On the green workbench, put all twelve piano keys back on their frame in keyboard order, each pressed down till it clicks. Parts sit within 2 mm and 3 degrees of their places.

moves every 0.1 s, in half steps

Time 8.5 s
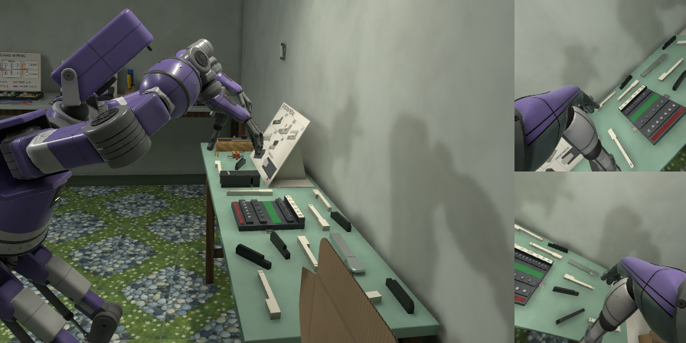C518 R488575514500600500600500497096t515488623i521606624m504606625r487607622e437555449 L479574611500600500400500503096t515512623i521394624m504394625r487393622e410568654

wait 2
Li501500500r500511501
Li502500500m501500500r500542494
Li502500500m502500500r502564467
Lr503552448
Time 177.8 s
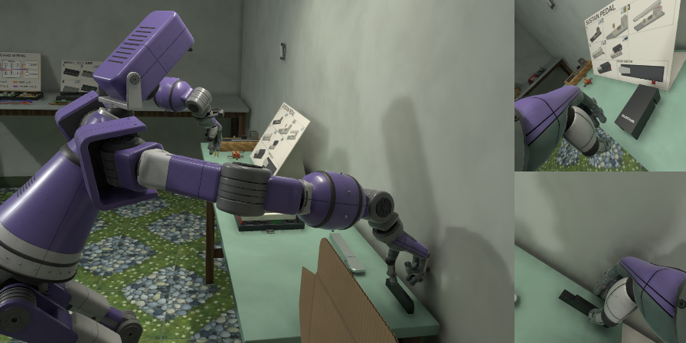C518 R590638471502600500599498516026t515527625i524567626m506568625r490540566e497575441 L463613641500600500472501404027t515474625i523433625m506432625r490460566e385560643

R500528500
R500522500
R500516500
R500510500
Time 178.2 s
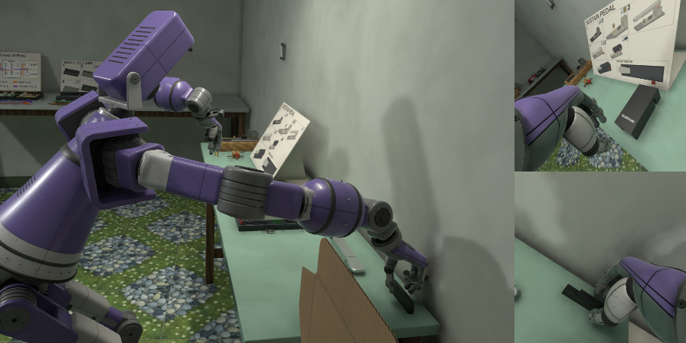C518 R590643471502600500599498516026t515527625i524567626m506568625r490540566e497577442 L463613641500600500472500404027t515474625i523433625m506432625r490460566e385560643

hold
hold
hold
Rt500506500i500494500m500495500
hold
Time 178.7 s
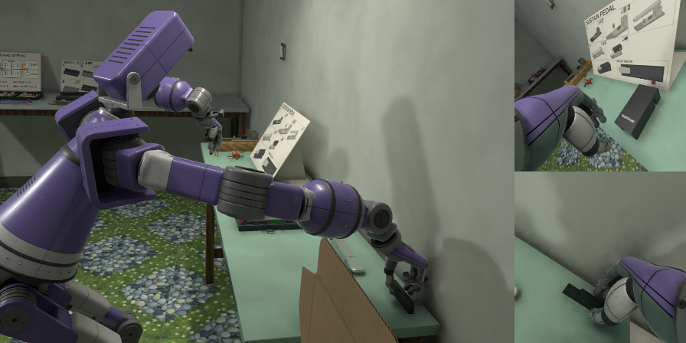C518 R590644471502600500599498516020t515529625i524564626m506565625r490540566e497577442 L463613641500600500472501404027t515474625i523433625m506432625r490460566e385560643

Rt500506500i500494500m500495500
Rt500506499i500494499m500495500
Rt499505500i500494500m500495500
Rt499505500i500495500m500495500
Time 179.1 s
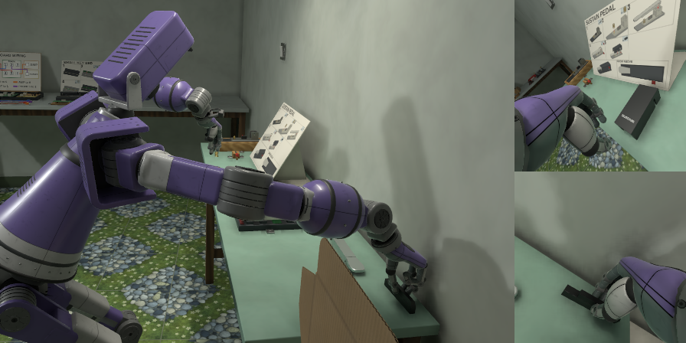C518 R590644471502600500599498516009t515535625i524558625m506560625r490540566e497577442 L463613641500600500472501404027t515474625i523433625m506432625r490460566e385560643

Rt500499500i500501500m500495500
Rt501504498i499498499m500499499
Rt501509497i499496498m500498498r500500498
Rt501514496i499494498m500497498r500500497
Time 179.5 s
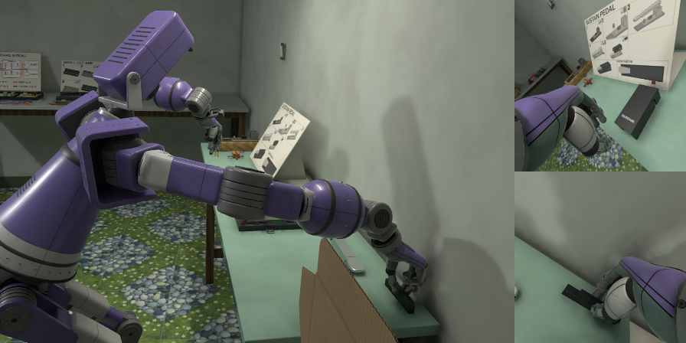C518 R590644471502600500599498516007t515536624i524557625m507558625r490540565e497577442 L463613641500600500472501404027t515474625i523433625m506432625r490460566e385560643

R500494500i499494498m499496498
R500484500t501511496m499495498r500500497
R500468500i499493498r500500497
R500450500
